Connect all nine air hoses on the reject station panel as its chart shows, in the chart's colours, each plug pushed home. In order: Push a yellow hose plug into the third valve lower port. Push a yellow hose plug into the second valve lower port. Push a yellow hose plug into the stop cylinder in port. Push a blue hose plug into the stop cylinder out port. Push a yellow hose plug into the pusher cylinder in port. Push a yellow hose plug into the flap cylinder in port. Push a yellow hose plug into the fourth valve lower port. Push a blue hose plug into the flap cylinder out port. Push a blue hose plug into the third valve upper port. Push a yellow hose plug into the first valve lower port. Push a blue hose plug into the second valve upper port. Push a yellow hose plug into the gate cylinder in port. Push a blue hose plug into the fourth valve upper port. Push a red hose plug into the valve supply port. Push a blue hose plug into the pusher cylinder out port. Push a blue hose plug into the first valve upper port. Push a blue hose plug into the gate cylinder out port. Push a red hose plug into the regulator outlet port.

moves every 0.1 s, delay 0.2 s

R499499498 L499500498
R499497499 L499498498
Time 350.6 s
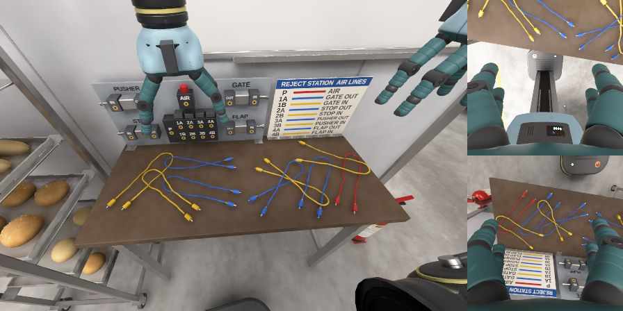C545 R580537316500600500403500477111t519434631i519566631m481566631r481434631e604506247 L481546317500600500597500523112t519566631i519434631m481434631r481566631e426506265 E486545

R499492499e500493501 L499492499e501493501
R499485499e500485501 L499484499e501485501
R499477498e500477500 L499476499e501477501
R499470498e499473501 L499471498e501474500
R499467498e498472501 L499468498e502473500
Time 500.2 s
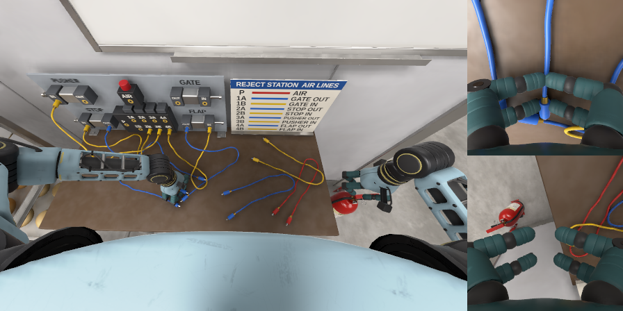C562 R599639290500600500405500531019t519482609i519518609m481518609r481482609e615587215 L447674301500600500536500593000t518506607i519494606m481488606r481511606e391571280 E501562

L497465504501490500500r500484487
L494454509501480500500i500515487m500517487
L490452517502467500500
L485454523502458500500
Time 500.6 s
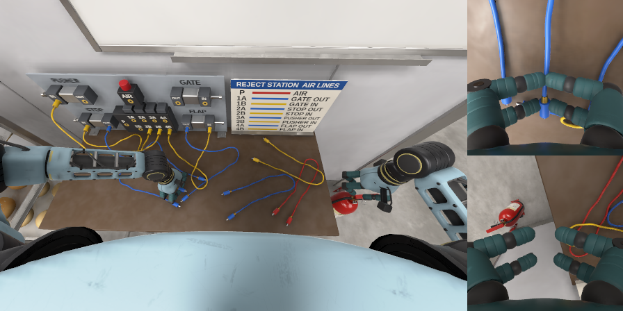C562 R599638290500600500405500531019t519482609i519518609m481518609r481482609e615587215 L446662302500600501522499597000t518506607i519494607m481488607r481511607e387567276 E501562

L483461528502453500500m500517486
L481467531502451500500
L481472532502451501500e497488499
L480474531502451502500
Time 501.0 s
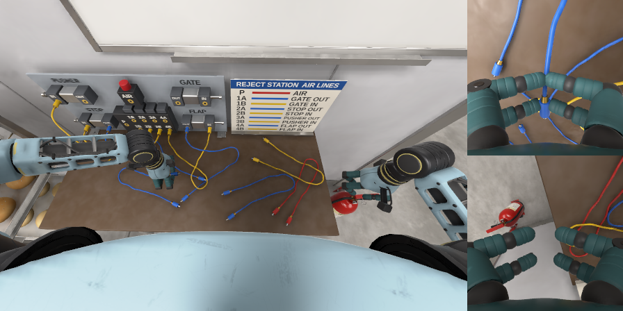C562 R599638290500600500405500531019t519482609i519518609m481518609r481482609e615587215 L441650311499600503475497597000t518506607i519494607m481488607r481511607e383562272 E501562

L481474531502451502500
L480474531502451503500
L479474532502452503500
L478474534502453503500
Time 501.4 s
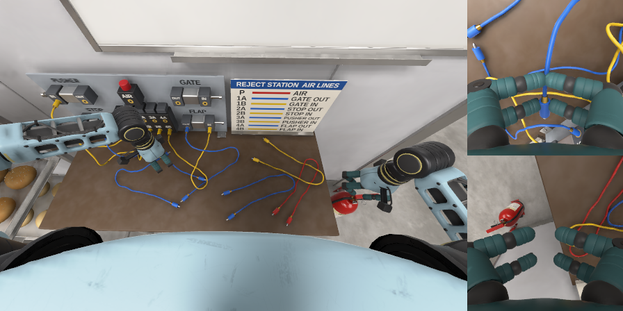C562 R599638290500600500405500531019t519482609i519518609m481518609r481482609e615587215 L434641322495600504425494566000t518506607i519494607m481488607r481511607e383559272 E501562

L476476539501455503500
L476483543501459503500
L480502542501471502500e516501523
L485521536501485501500
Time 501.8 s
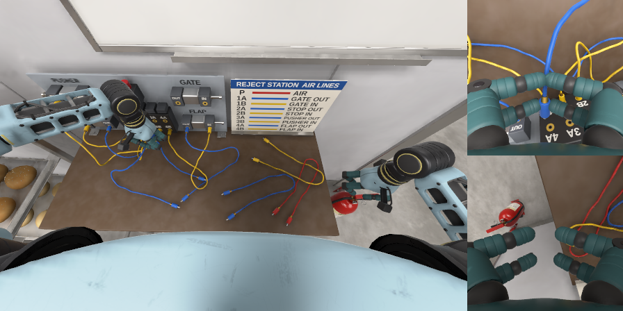C562 R599638290500600500405500531019t519482609i519518609m481518609r481482609e615587215 L426633335491600501402491518000t518506607i519494607m481488607r481511607e386558277 E501562

L491531525501495501500
L496529514
L499519505
L500509501
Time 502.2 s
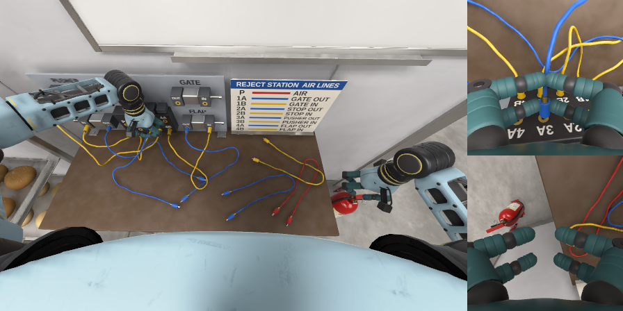C562 R599638289500600500405500531019t519482609i519518609m481518609r481482609e615587214 L422642346489599499401489503000t518506607i519494607m481488607r481511607e391560283 E501562

hold
L500500499
hold
hold
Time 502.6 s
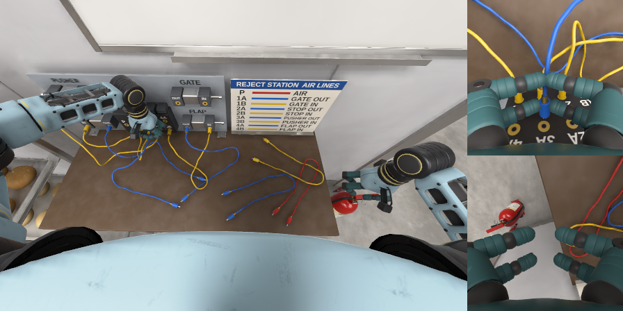C562 R599638290500600500405500531019t519482609i519518609m481518609r481482609e615587214 L422643346489599500401489504000t518506607i519494607m481488607r481511607e392561284 E501562

L501499503
L502498507
L502498509
L501498509
L500499507
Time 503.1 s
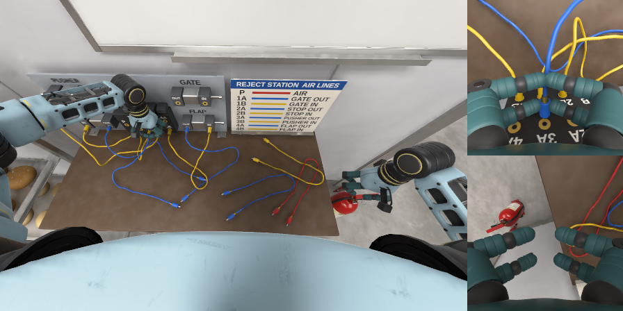C562 R599638290500600500405500531019t519482609i519518609m481518609r481482609e615587214 L423643349489599500401489504000t518506607i519494607m481488607r481511607e393562285 E501562

L500500506501499500500
L500500506
L500500507
L500501508
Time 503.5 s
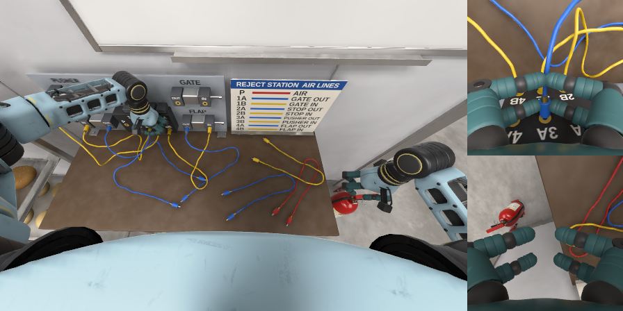C562 R599638290500600500405500531019t519482609i519518609m481518609r481482609e615587215 L423643351489599501401489503000t518506607i519494607m481488607r481511607e395562287 E501562

L501501509
L500501510
L500500511
L500500511
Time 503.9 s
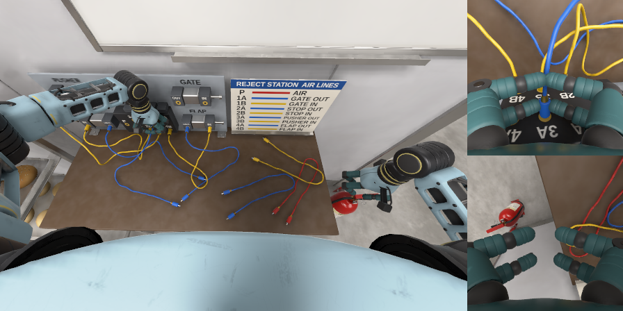C562 R599638290500600500405500531019t519482609i519518609m481518609r481482609e615587216 L423643353489599501401489503000t518506607i519494607m481488607r481511607e396563290 E501562

hold
hold
hold
L500501504
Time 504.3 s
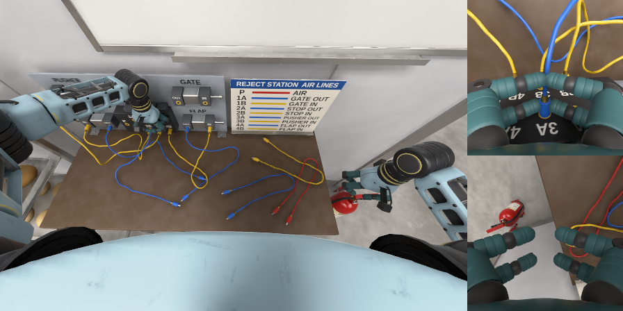C562 R599638290500600500405500531019t519482609i519518609m481518609r481482609e615587216 L423643354489599501401489503000t518506607i519494607m481488607r481511607e397563290 E501562

L500500501
L500500499
L500500498
L500500498
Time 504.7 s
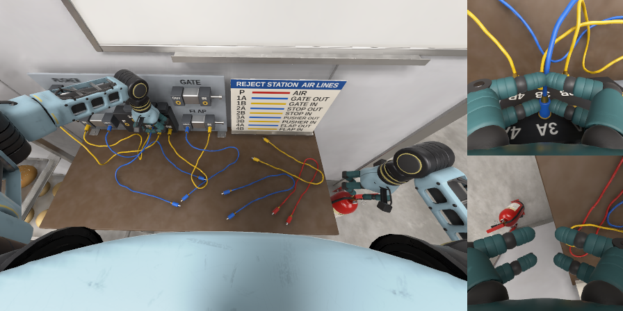C562 R599638290500600500405500531019t519482609i519518609m481518609r481482609e615587215 L423643353489599502401489503000t518506607i519494607m481488607r481511607e396563288 E501562

hold
Lt500495495i500509492m500512491r500488491
Lt500504500i500498499m500502498r500498498
Lt500511501i500489502m500495501r500506501
Lt500512502i500487502m500494502r500507502
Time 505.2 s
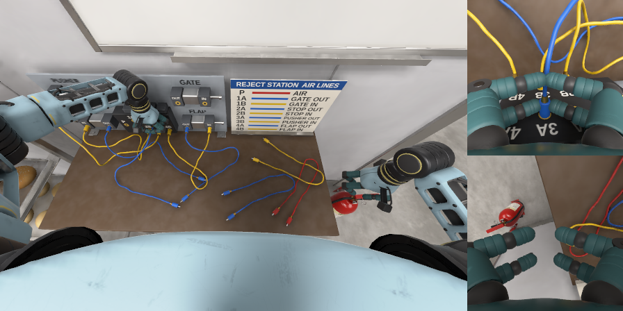C562 R599638290500600500405500531019t519482609i519518609m481518609r481482609e615587215 L423643352489599501401489503000t518507607i519494607m481488607r481512607e396563288 E501562

L500500498t500510502i500488502m500494502r500507502
Lt500504501i500495501
Lm500499500r500501500
Lt500499500
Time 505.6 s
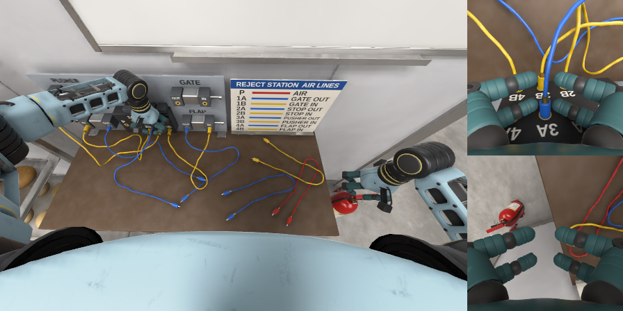C562 R599638289500600500405500531019t519482609i519518609m481518609r481482609e615587214 L423643352489599501401489503021t518519609i519482609m481482609r481518609e396563287 E501562

Li500501500r500499500
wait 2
L501491496
L502482492
L504471481
L505468468499499500500e481484482
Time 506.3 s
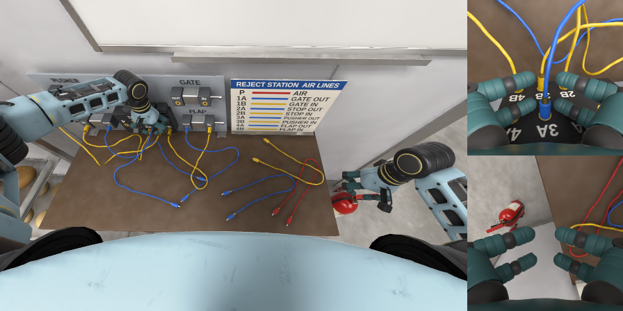C562 R599638289500600500405500531019t519482609i519518609m481518609r481482609e615587214 L423642352489599501401489503020t518518609i519482609m481482609r481518609e395562286 E501562

L506472454499492499500
L507482445499483498500
L511492442499471497500
L517500447499462496500
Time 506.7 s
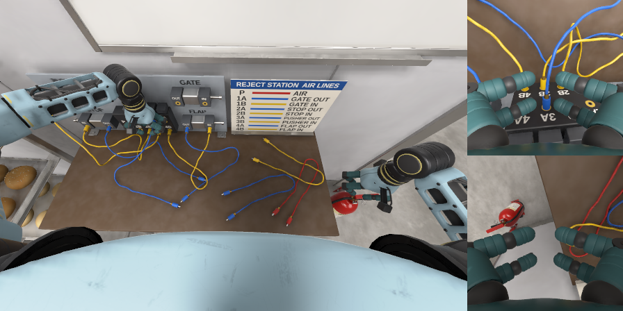C562 R599639289500600500405500531019t519482609i519518609m481518609r481482609e615587214 L425632341489599501401490498020t518518609i519482609m481482609r481518609e387557278 E501562

L527508464500456496500
L535515482500454496500
L540523495501453496500e514511520
L541529499502454496500e517514522
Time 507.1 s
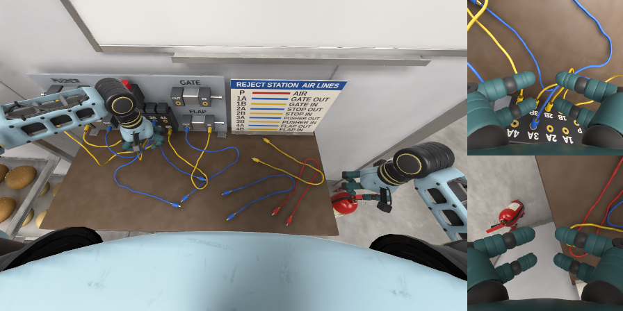C562 R599639290500600500405500531019t519482609i519518609m481518609r481482609e615587215 L433633325494600498414494450020t518518609i519482609m481482609r481518609e384559274 E501562

L536534494502458497500e514514517
L531536487503465497500
L522532483502476498500
L515525484502487498500
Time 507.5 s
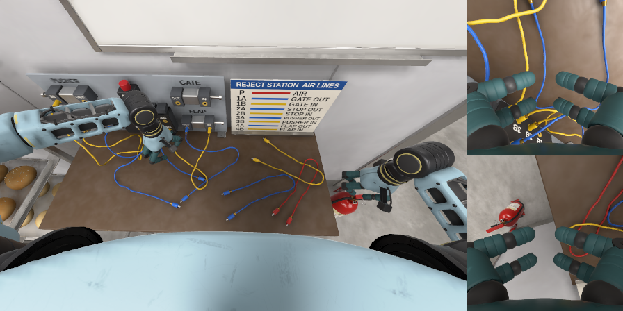C562 R599639290500600500405500531019t519482609i519518609m481518609r481482609e615587214 L445643324498600498445497416020t518518609i519482609m481482609r481518609e389563280 E501562

L508515489501495499500
hold
hold
hold
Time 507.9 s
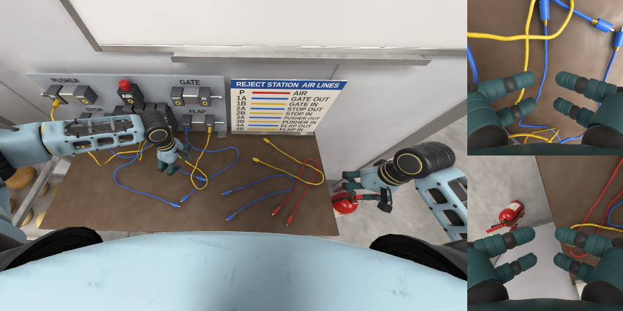C562 R599638290500600500405500531019t519482609i519518609m481518609r481482609e615587215 L450651320500600500460500408020t518518609i519482609m481482609r481518609e391567281 E501562

hold
L499510499
L500521499
L500533498
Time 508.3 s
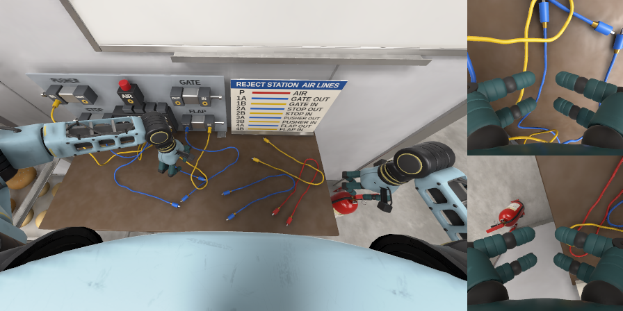C562 R599638290500600500405500531019t519482609i519518609m481518609r481482609e615587215 L450653319500600499460500408020t518518609i519482609m481482609r481518609e391567281 E501562

L501537499
L501540498
L500540498
L500536498
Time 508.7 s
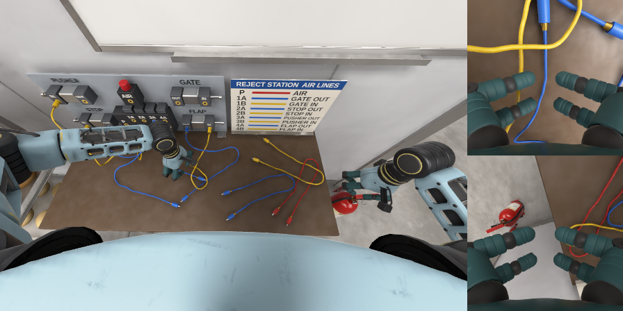C562 R599638290500600500405500531019t519482609i519518609m481518609r481482609e615587215 L451666319500600499460499408020t518518609i519482609m481482609r481518609e394572283 E501562

L500529499t500495500i500505500m500505500r500495500
L499518499
Lt500495500
Lt500496501i500504501m500504501r500496501
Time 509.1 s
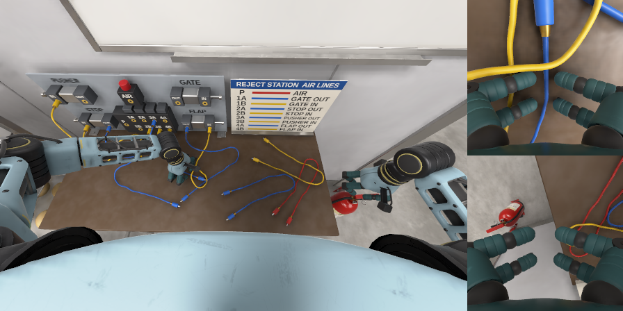C562 R599639290500600500405500531019t519482609i519518609m481518609r481482609e615587215 L451674320500600500460500408011t518513608i519486608m481486608r481514608e397577284 E501562

Lt500496502i500503502m500503502r500497502
Lt500497502i500503502m500503502r500497502
Lt500497502i500503502m500503502r500497502
Lt500497502i500503502m500503502r500497502
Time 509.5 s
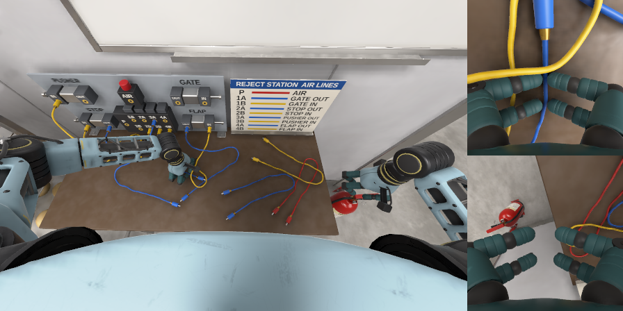C562 R599639290500600500405500531019t519482609i519518609m481518609r481482609e615587215 L451674320500600500460500408001t518508607i519490607m481491607r481509607e397577284 E501562

Li500503502m500503502r500497502
Lt501502502i500498502m500503502r500497502
Lm500504501r500496501
Lm500500501r500498501
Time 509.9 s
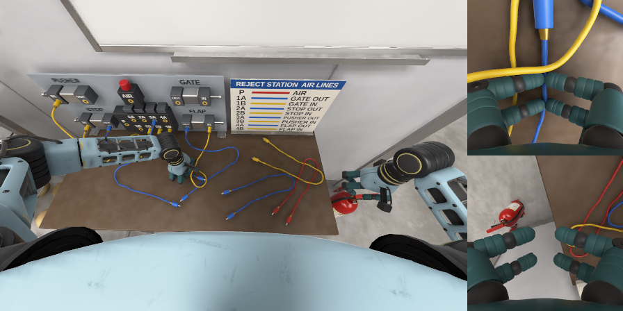C562 R599639290500600500405500531019t519482609i519518609m481518609r481482609e615587216 L451673320500600500460500408000t518507608i519491608m481493608r481507608e397577284 E501562

Lt500499500i500501500m500501500r500499500
hold
L497507499
L489504497500501500500m500500501e496496498
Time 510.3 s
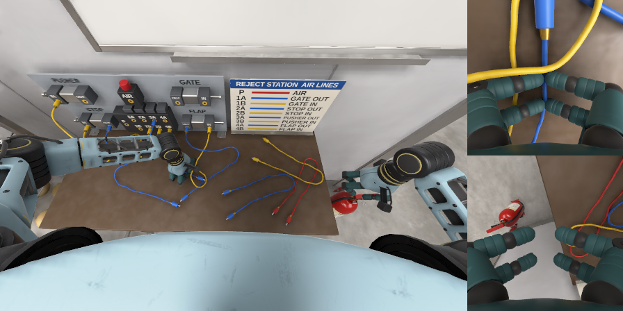C562 R599638290500600500405500531019t519482609i519518609m481518609r481482609e615587216 L451674320500600500460500408000t519507607i519491607m481493607r481507607e397577284 E501562

L479500494500504500500
L466494491500514500500t500500501
L457489489500524500500
L452487491500527500500
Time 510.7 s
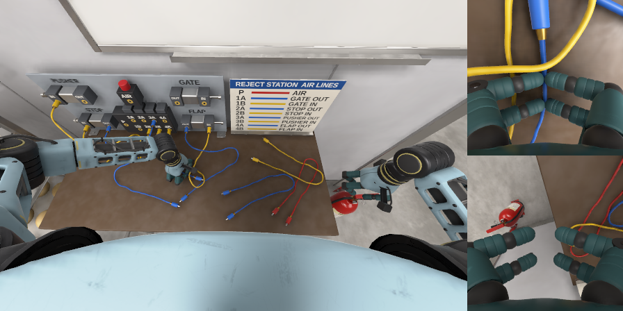C562 R599639290500600500405500531019t519482609i519518609m481518609r481482609e615587215 L444673317500600500451500413001t519508608i519490609m481492609r481508609e394575281 E501562

L452489494500524500500
L459496499499515500500
L467501503
L480503504
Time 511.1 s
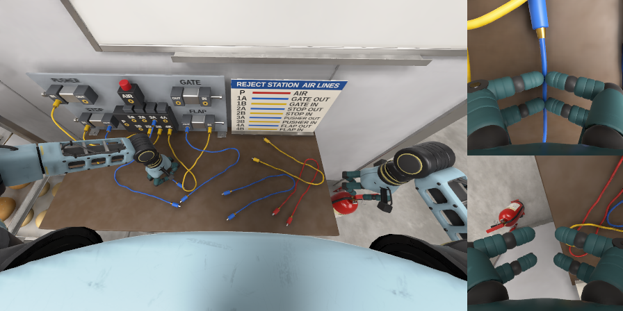C562 R599638290500600500405500531019t519482609i519518609m481518609r481482609e615587215 L430670316501600500431501427001t519508608i519491609m481492609r481508609e386569273 E501562

L490502502
hold
hold
hold
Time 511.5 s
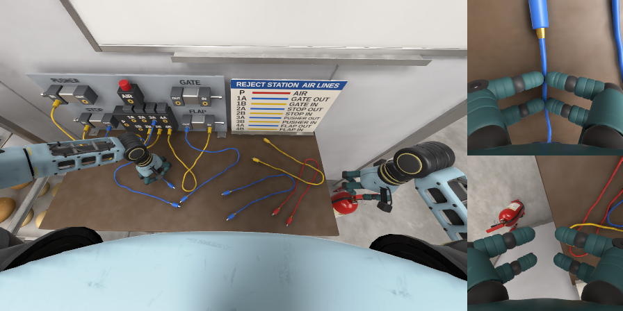C562 R599638290500600500405500531019t519482609i519518609m481518609r481482609e615587215 L425671317501600499430500428001t519508608i519491609m481492609r481508609e385568272 E501562

hold
Lr500499499
Lt500503500i500499500m500498500r500502500
Lt500507500i500494500m500493500r500507500
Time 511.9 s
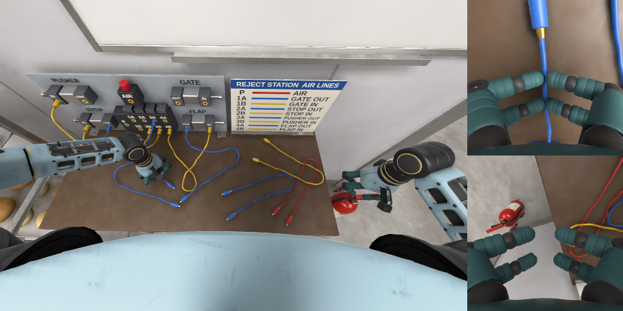C562 R599638290500600500405500531019t519482609i519518609m481518609r481482609e615587215 L425671317500600500430500428001t519508608i519491609m481492609r481508609e385568272 E501562

Lt500510500i500492500m500491500r500510500
Lm500492500
L500500499
Li500498500
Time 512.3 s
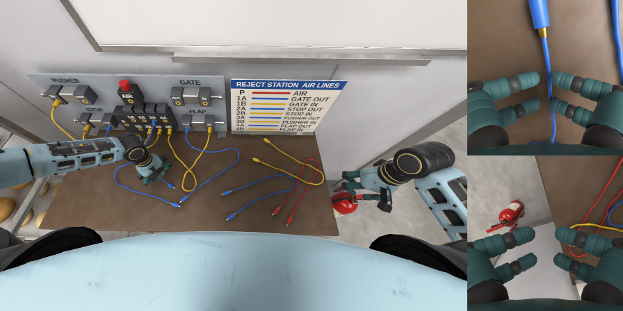C562 R599638290500600500405500531019t519482609i519518609m481518609r481482609e615587215 L425671317500600500430500428017t519517609i519484609m481483609r481517609e385568272 E501562

hold
L500498499
L500490499501500500500
L500481499
L500470499
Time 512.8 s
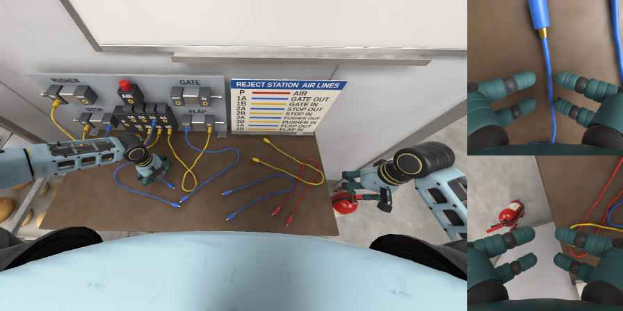C562 R599638290500600500405500531019t519482609i519518609m481518609r481482609e615587215 L425670317500600500430500428020t519518609i519482609m481482609r481518609e385568271 E501562

L500464499
L500465499
L500471499
L500483499
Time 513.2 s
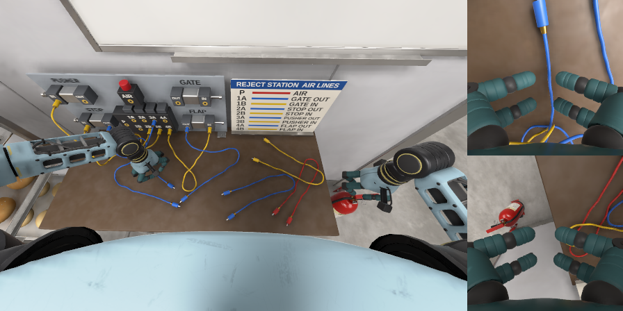C562 R599638290500600500405500531019t519482609i519518609m481518609r481482609e615587215 L425659317500600501430501428020t519518609i519482609m481482609r481518609e381563267 E501562

hold
hold
hold
L501490498
